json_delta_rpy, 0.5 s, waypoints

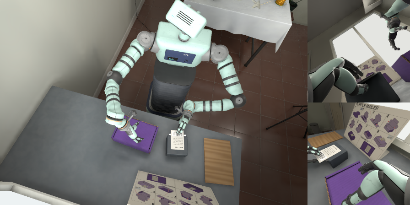R 638 -154 942, -48 36 -80, 85 40 -33, 79, tips 13 -7 104, 18 85 105, 4 85 105. L 579 66 878, 86 -33 -40, -43 -5 -90, 23, tips 13 -21 104, 18 -54 105, 3 -57 105. Base. Camera 904 -81 1863, -44 -3 -90, -17 98 6

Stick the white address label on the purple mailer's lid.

{"right": {"position": {"x": 0.1, "y": 0.2, "z": 0.1}, "thumb": {"thumb_x": 0.2, "thumb_y": -0.1, "thumb_z": 0.0}, "index": {"index_x": -0.1, "index_y": 0.0, "index_z": 0.0}, "middle": {"middle_x": 0.0, "middle_y": -0.2, "middle_z": 0.0}}, "left": {"position": {"x": 1.0, "y": -0.2, "z": 0.4}, "rotation": {"roll": 0.0, "pitch": 0.1, "yaw": 0.0}, "grip": 0.11, "thumb": {"thumb_x": -0.6, "thumb_y": -6.9, "thumb_z": 0.0}, "index": {"index_x": 0.0, "index_y": 9.3, "index_z": 0.1}, "middle": {"middle_x": 0.0, "middle_y": 7.5, "middle_z": 0.0}}, "base": {"forward": 0.0, "left": -0.1, "turn_left": 0.0}}
